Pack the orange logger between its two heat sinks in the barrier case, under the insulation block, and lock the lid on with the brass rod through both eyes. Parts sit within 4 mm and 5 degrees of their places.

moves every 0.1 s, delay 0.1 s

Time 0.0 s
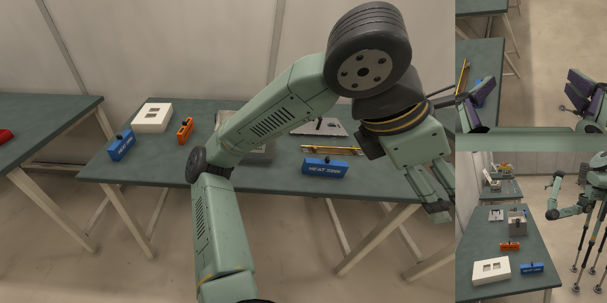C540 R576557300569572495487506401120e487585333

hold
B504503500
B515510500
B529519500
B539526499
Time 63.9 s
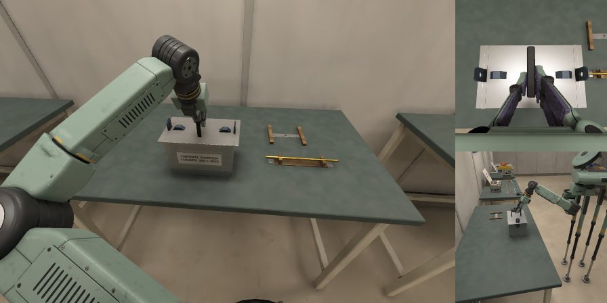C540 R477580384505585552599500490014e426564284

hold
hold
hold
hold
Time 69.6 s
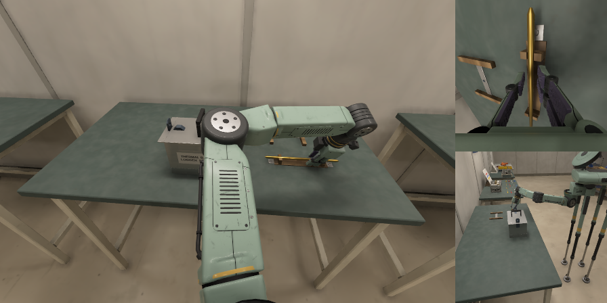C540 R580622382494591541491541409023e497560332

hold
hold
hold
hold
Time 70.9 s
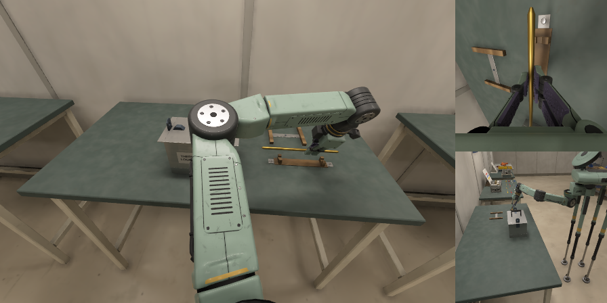C540 R574608382494590543491543410009e492555330

R463456495504499501500e467490488
R464459495503499500500e469498490
R471469497502499500500
R481479498
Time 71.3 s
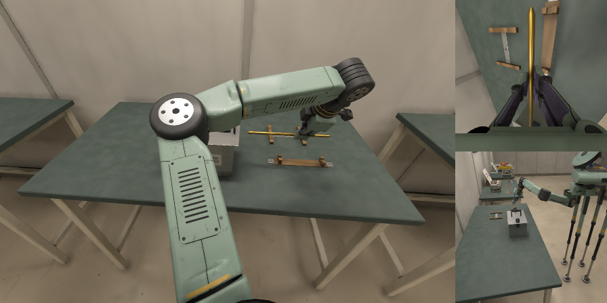C540 R559590380495588548493547412009e478549325

R491490499501500501500
hold
hold
R500499500
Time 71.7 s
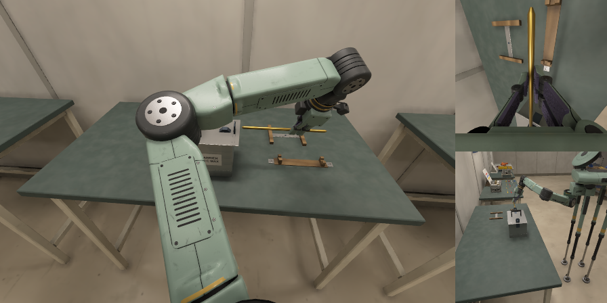C540 R556586379494587549492548413009e474548323

hold
R495499500
R490499501
R487499501
R486499501
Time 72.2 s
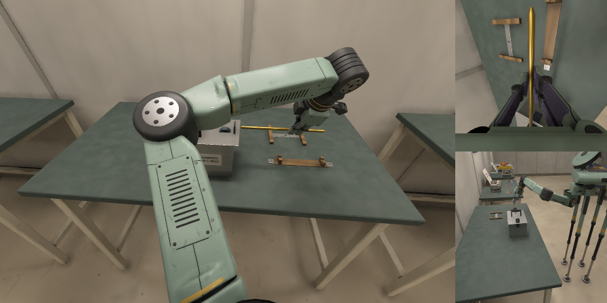C540 R554586380494587549492548413009e473548322

R487500501
R489500501
R494499500
R498499500
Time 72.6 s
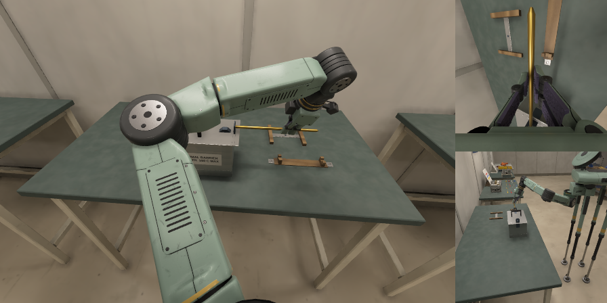C540 R549586380494587549492548413009e468548320

hold
hold
R491499501
R480499502
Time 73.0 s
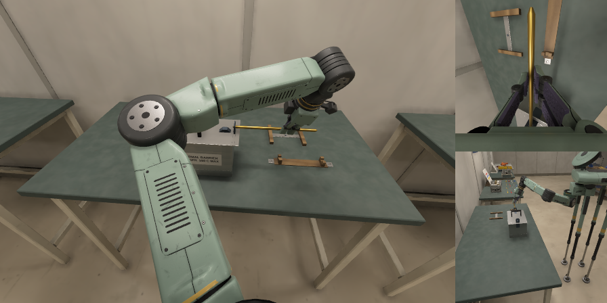C540 R548586380494587549492548413009e468548320

R464499503
R455500503500500501500
R451499504
R453499504
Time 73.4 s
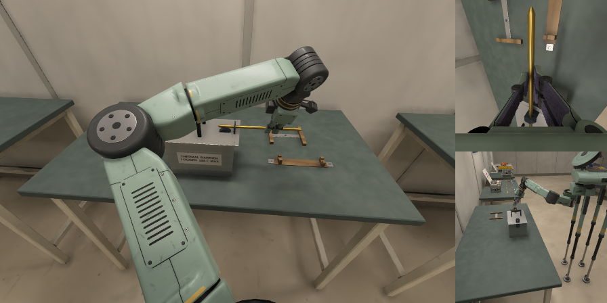C540 R533586381494587549492549413009e458550315

R459499503
R466500502500500499500
R473500502
R479500502
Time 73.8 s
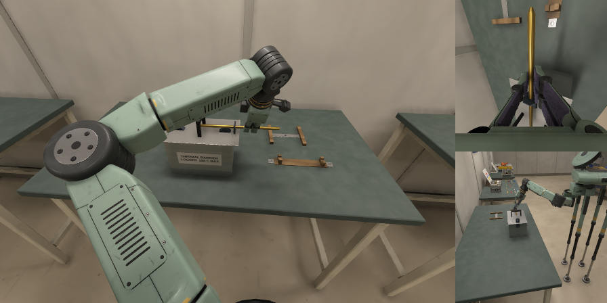C540 R517586383495587549493548413009e446553307

R488499501500499500500
R496500500500500499511
R500500500500500500500
hold
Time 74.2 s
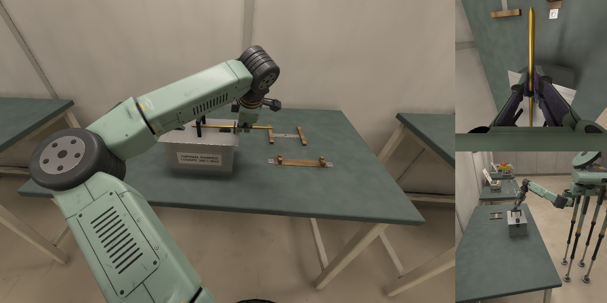C540 R513586383496587549493548413011e443554304

hold
hold
R505500500
R511500499e506502507
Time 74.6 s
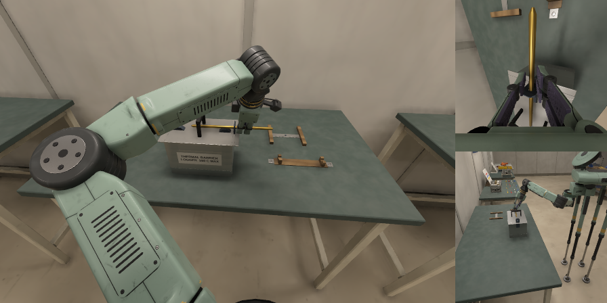C540 R513586383495587549493548413020e443554304

R522500498
R530500497
R536499497
R535499497
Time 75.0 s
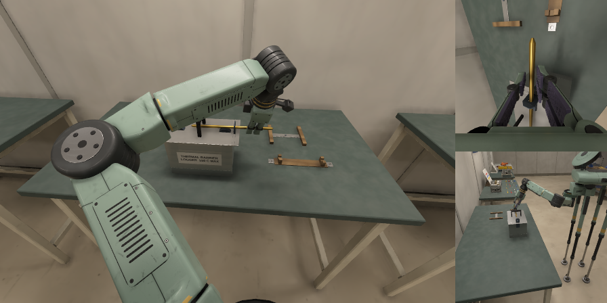C540 R522586382495587549493548413020e447553308

R526499498
R516500498
R507500499
hold
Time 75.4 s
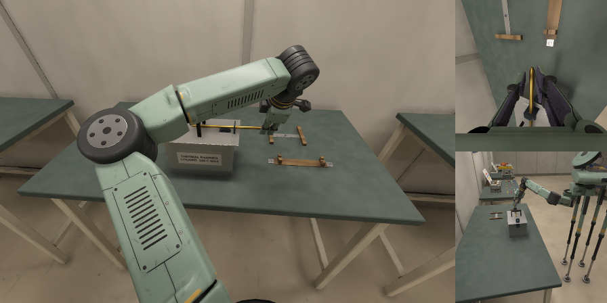C540 R532586381495587549493548413020e455551313

hold
R500500500500500500480
hold
hold
hold
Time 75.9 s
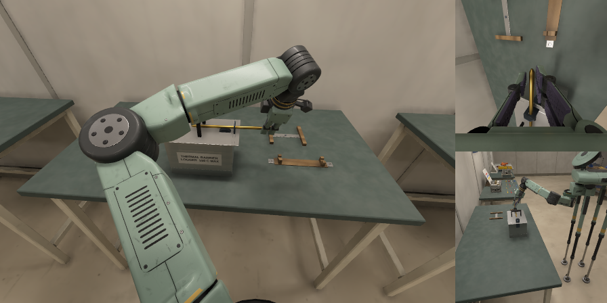C540 R533586381495587549493548413015e455551314

hold
hold
hold
hold
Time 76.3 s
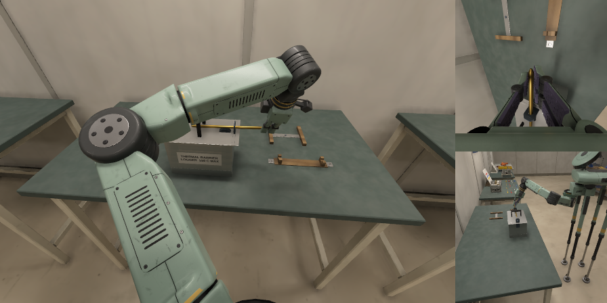C540 R533586381495587549493548413009e455551314

R492501501500500501500
R483501502500500502500
R471501502
R465500503
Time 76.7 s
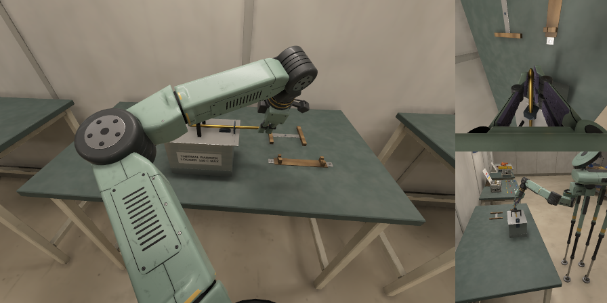C540 R529586382494587549492548413009e454551312

R467500503
R474500502
R481500501
R486500501
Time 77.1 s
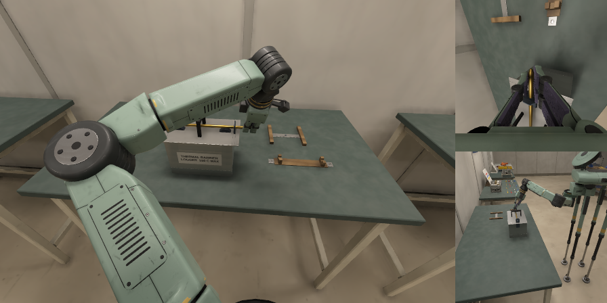C540 R517586383494587549492548413009e445553306

R492500501
R497500500501500501511
hold
R500499500500500500500
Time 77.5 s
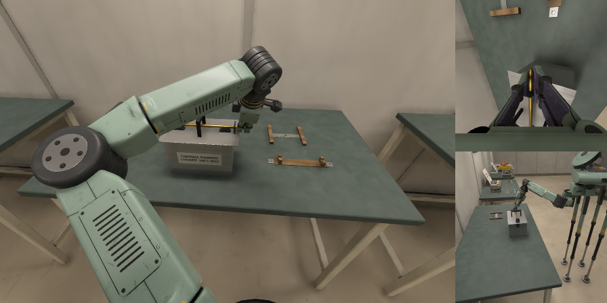C540 R513586383494587549492548413009e443553304

hold
R500500500
hold
hold
hold
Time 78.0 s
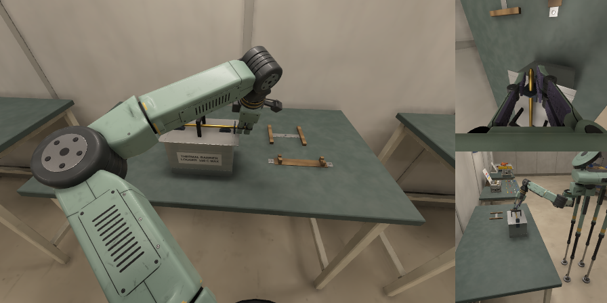C540 R513586383494587549492548413020e443553304

R507501500
R515502500
R525503499
R530502499
R525499503
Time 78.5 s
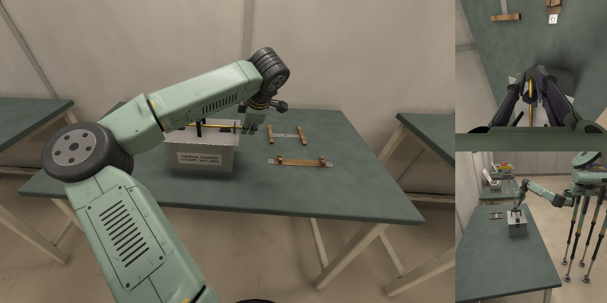C540 R518587383494587549492548413020e446553307

R514496508
R501495509
R491497507
R485498505
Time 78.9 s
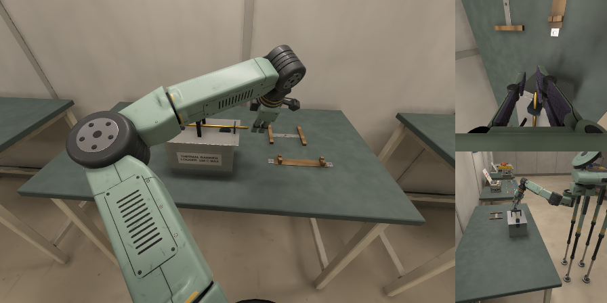C540 R525586385493587549492548413020e452551311

R484499503
R487500501
R490500501
R494500500
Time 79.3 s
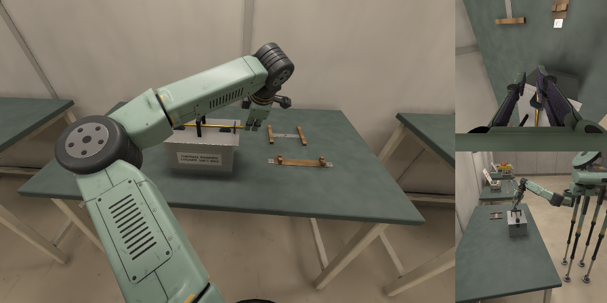C540 R519586387494587549492548413020e448552308

R498500500
hold
hold
R508499499e505501505
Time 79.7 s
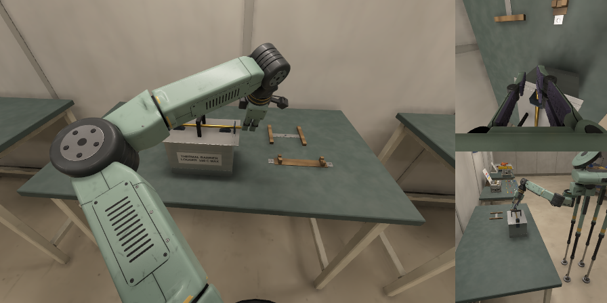C540 R518586387494587549492548413020e448552308

R516496497500500500540
R522484490500500500540
R521470482500500500540
R518459476500500500540
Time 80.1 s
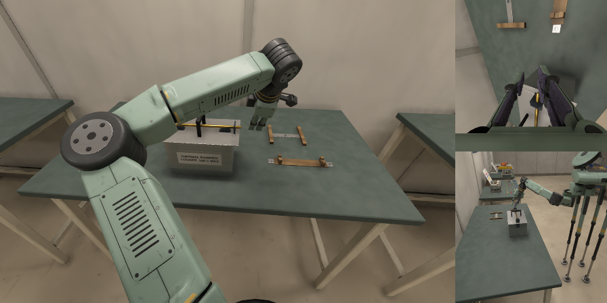C540 R524581384494587549492549413030e451551310

R513457476500500500540
R508466482500500500538
R505477488
R502489494
